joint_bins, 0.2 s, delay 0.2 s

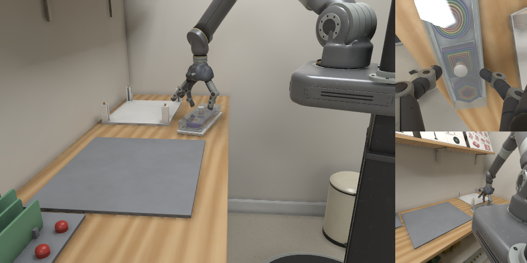R joints 34 50 17 94 -34 46 -12, 607 -224 93, 0 -2 -100, 99 -11 0, 69, tips 0 -47 176, 30 125 157, 0 45 178, -30 125 157. Torso joints 841. Camera -11 1010 472, 43 -83 -35, -89 -46 -1

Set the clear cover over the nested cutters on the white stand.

132 109 131 141 132 135 123 117 128 128 128 128 128 128 128 128 128 128 128 128 128
